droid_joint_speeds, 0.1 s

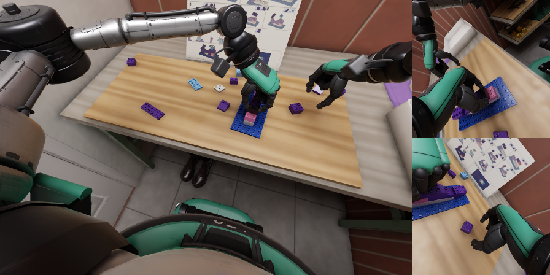R joints 45 52 -30 118 55 -78 19, 520 -197 95, 1 0 -100, 92 39 1, 32, tips 16 15 124, 15 79 125, 6 43 74, -10 40 66, -22 39 60. L joints 96 33 -90 100 108 -58 -38, 450 -32 85, 2 1 -100, 14 99 2, 15, tips 15 -26 124, 15 -66 125, 6 -45 62, -10 -43 56, -22 -41 51. Torso joints 211. Base. Camera 140 20 422, 46 16 -87, 25 -97 -4

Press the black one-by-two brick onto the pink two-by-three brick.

[0.00, 0.00, 0.00, 0.00, 0.00, 0.00, 0.00, 0.67, 0.000, 0.000, 0.000, 0.000, 0.000, 0.000, 0.000, 0.000, 0.000, 0.000, 0.000, 0.000, 0.000, 0.000, 0.000, -0.01, 0.00, 0.00, 0.00, -0.01, 0.01, -0.01, 1.00, 0.000, 0.000, 0.000, 0.000, 0.000, 0.000, 0.000, 0.000, 0.000, 0.000, 0.000, 0.000, 0.000, 0.000, 0.000, 0.000, 0.000, 0.000, 0.00]
